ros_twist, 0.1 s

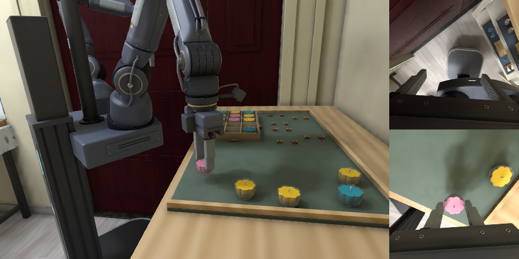R 56 -536 914, 0 0 -100, -29 -96 0, 43. L 307 162 1097, 0 0 -100, 0 -100 0, 110. Base. Camera -286 -938 1166, 59 74 -32, 77 -63 -5

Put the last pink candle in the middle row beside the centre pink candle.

right_twist: {linear: {x: 0.202, y: 0.123, z: 0.024}, angular: {x: 0.00, y: 0.01, z: 0.15}}
right_gripper: {position: 0.033}
left_twist: {linear: {x: 0.000, y: 0.000, z: 0.000}, angular: {x: 0.00, y: 0.00, z: 0.00}}
left_gripper: {position: 0.110}
cmd_vel: {linear: {x: 0.000, y: 0.000}, angular: {z: 0.00}}
